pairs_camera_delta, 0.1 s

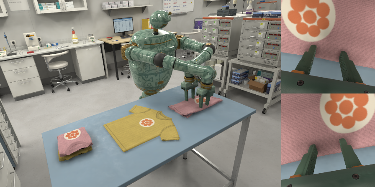R 392 69 1142, 5 88 47, 85 -28 44, 45. L 330 30 1235, 12 92 37, -85 28 -44, 46. Base. Camera 606, -7 -90 -43

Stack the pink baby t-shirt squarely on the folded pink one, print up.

R: position x=+0 y=+2 z=+0 rotation rx=-0.1 ry=+0.0 rz=+0.0 | L: position x=-1 y=+2 z=+1 grip=-3 | base forward=+0 left=+0 turn_left=+0.0
